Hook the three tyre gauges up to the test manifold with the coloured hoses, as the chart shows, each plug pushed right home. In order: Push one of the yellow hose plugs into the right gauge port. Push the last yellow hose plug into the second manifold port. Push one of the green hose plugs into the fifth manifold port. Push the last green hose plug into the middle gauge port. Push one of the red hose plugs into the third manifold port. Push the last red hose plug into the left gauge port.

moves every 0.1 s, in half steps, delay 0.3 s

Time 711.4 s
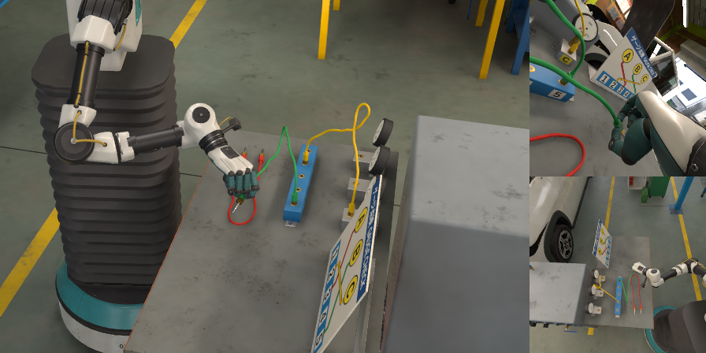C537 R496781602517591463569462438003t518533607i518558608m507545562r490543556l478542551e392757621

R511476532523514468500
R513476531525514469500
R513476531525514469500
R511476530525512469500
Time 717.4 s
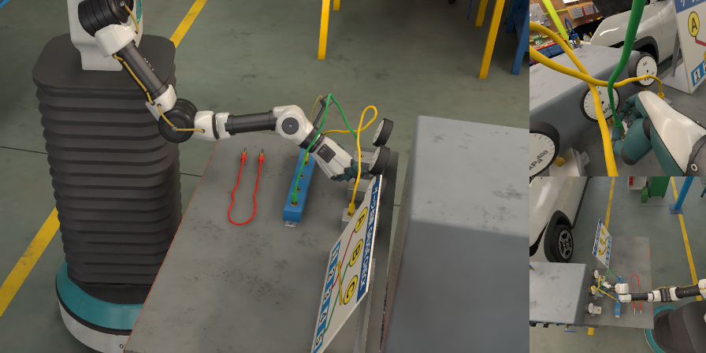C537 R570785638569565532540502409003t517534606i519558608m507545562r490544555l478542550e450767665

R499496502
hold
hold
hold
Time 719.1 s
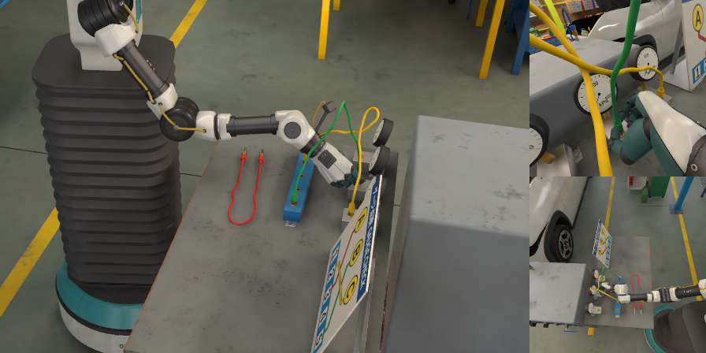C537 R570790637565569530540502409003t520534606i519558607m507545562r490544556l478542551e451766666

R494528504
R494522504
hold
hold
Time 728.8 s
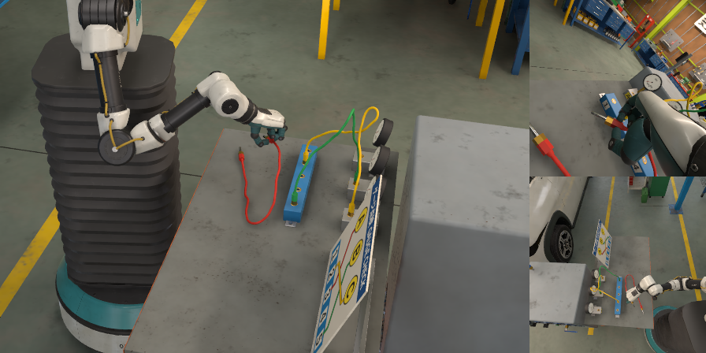C537 R514781660521598499585483549003t518533606i519558607m506545563r490542556l478542551e414772641

R515488463477472482500
R517490464477472482500
R516494465478472480500
R518496466478472478500
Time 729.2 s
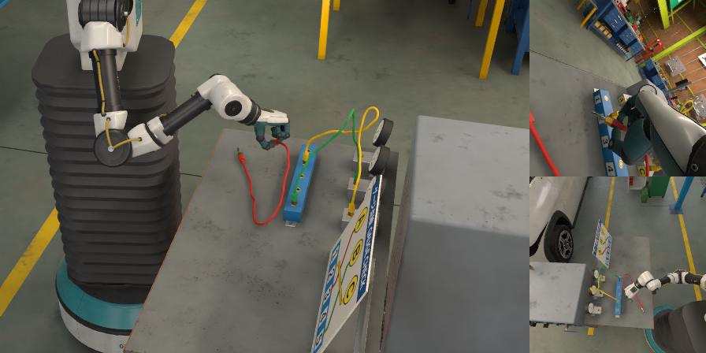C537 R518778652533594489572483567003t518533606i519558607m506545563r490542556l478542551e413765630

R517500468478472478500
R518500471477472478500
R520500476477474478500
R523500481479474477500
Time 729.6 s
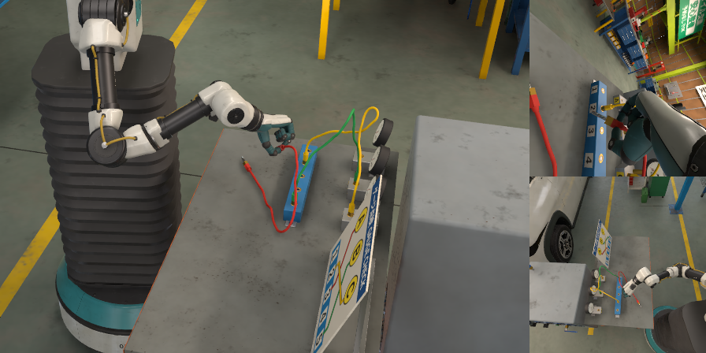C537 R522777645548586483556486582003t518533606i519558607m506545563r490542556l478542551e411758621

R526500489480474475500
R528500494481476473500
R528498505481476471500
R530498512481476471500
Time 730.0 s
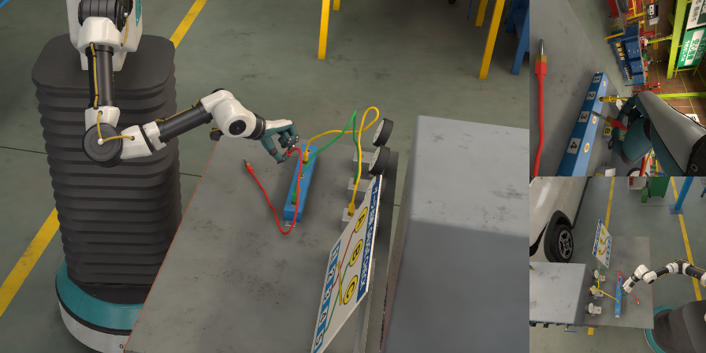C537 R526777640563575481538491592003t518533606i519558607m506545563r490542556l478542551e411756618

R531500519484478470500
R530504523487480469500t501507495i501495498r500501500
R520510519490484470500
R512514513493488475500
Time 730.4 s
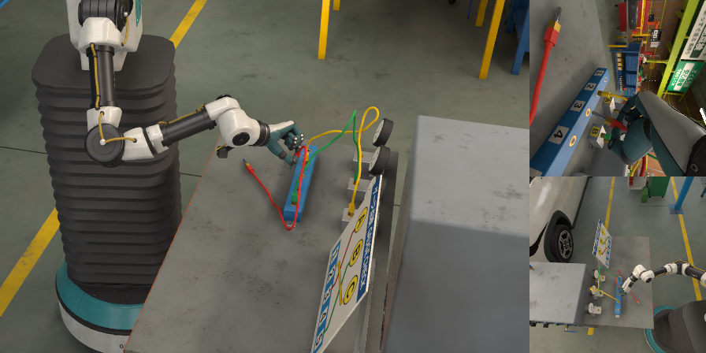C537 R533777640579559484521497598003t519533606i519558607m506545563r490542556l478542551e413759622

R504510506497492486500
hold
R499498502
hold
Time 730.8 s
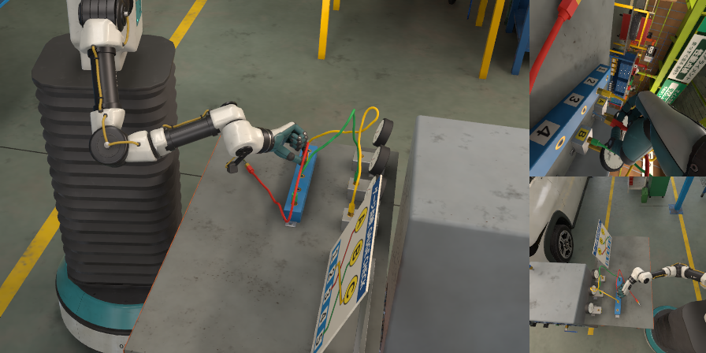C537 R537779643590543490511500599003t520534605i519559607m506545563r490543556l478542551e413761624

hold
Rt499506496i501493497
hold
R499496504
hold
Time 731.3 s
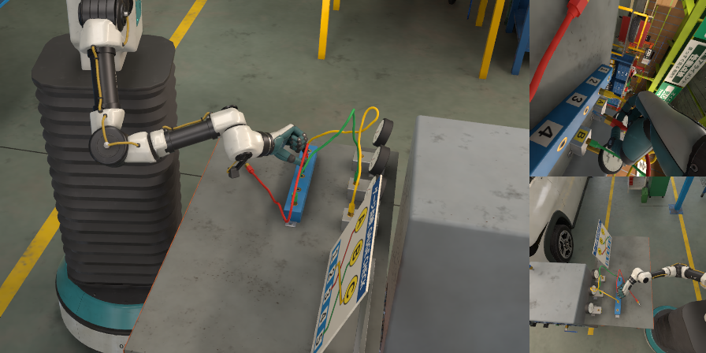C537 R537779644590542491510500599003t520534605i519559607m506545563r490543556l478542551e413761624

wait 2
R493502501491500496500
R488508502484500496500
R490514503486500497500
R494514504
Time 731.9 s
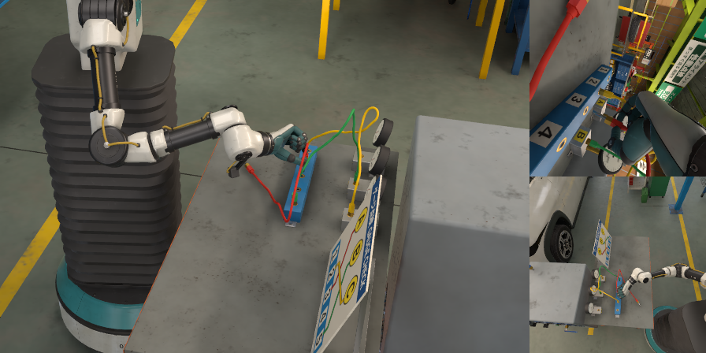C537 R537779644590542491510500599003t519534605i519559607m506545563r490543556l478542551e413761624

R497512503498500499500
R499510502499500502500
R501504503502500512500
R501498503504500523500
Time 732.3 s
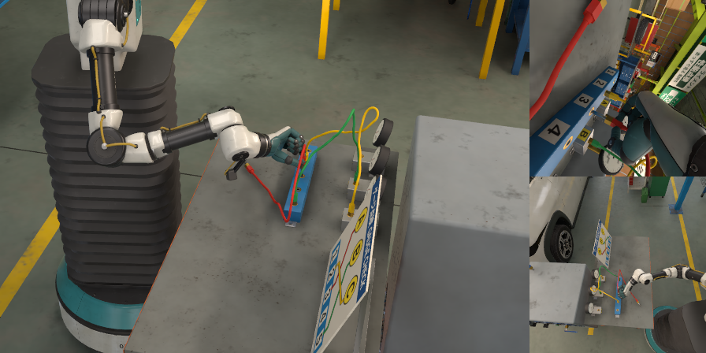C537 R536782644591539488510507599003t519534605i519559607m506545563r490543556l478542551e411763626

R501494503503500531500
R500496504503500531500t499505497
R500496504502500522500
hold
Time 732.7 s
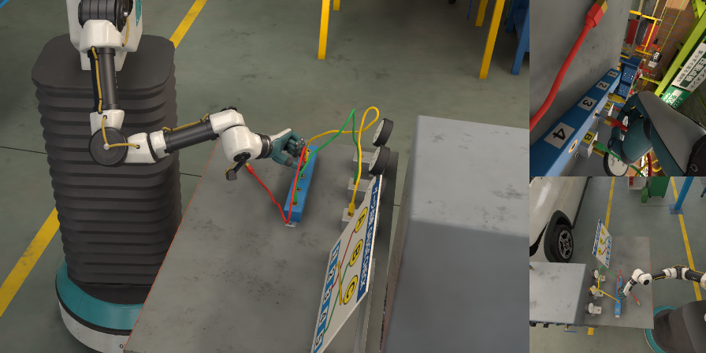C537 R536784644587548489510506599003t519534605i519559608m506545563r490543556l478542551e415763627

hold
hold
hold
R497500501503500493500
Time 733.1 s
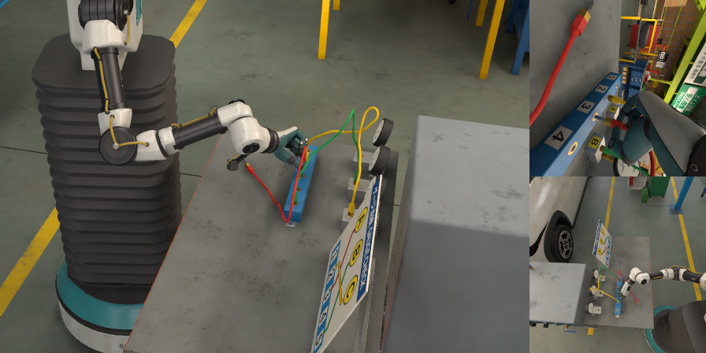C537 R536784644580559489509507599003t519534605i518559608m506545563r490543556l478542551e419763628

R496504500503500486500
R496510500504500495500
R497510503503500510500
R499512504504500523500
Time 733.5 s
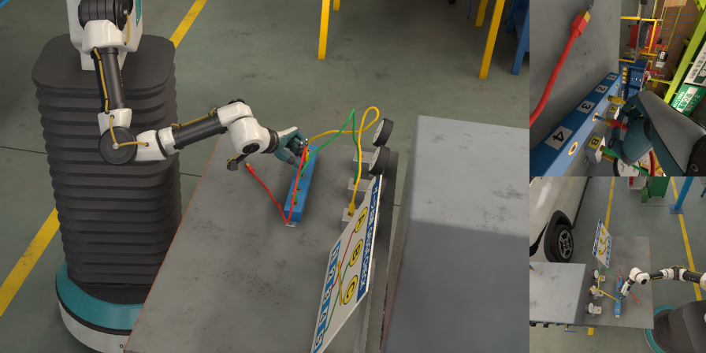C537 R536784644582557490509505599003t519534605i518559608m506545563r490543556l478542551e417763627

R501514503502500527500t500507496i501491495
R499516502503500520500t501511494i502487493
R499516502t502513493i503485492
R495518502t503515492i503484492
